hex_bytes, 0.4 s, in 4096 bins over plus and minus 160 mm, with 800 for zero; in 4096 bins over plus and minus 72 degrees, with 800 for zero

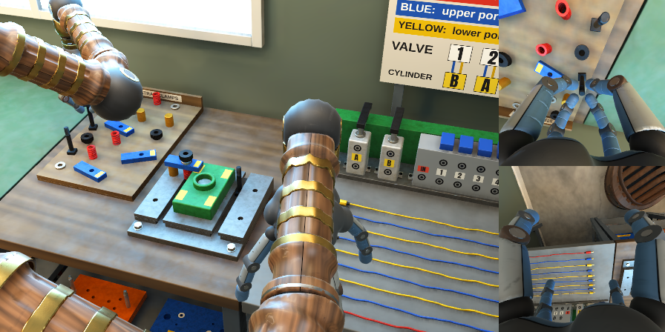R 71 729 660, 0 100 0, -34 0 94, 195, tips 0 -110 179, 109 0 179, 0 109 179, -109 0 179. L -473 852 1411, 0 100 0, -73 0 -69, 26, tips 0 23 179, 22 0 179, 0 -22 179, -23 0 179. Base. Camera 952, -2 61 79, 100 3 0

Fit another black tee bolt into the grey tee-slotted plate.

80080080080080080000080080080080080080080080080080080080080080184A800800800DD1800800800800800800800800800800800800800800800
